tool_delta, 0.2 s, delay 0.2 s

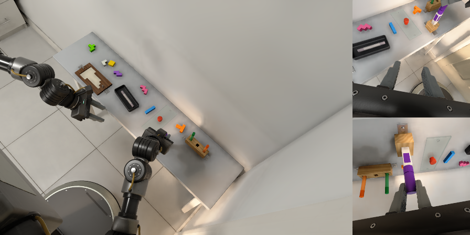R 69 989 390, 36 75 55, -84 0 54, 20. L -194 971 464, 64 77 1, 2 0 -100, 46. Base. Camera 1129, 11 90 43, 99 -12 0

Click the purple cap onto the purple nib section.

R508499508500500500480 L500500500 B500500500
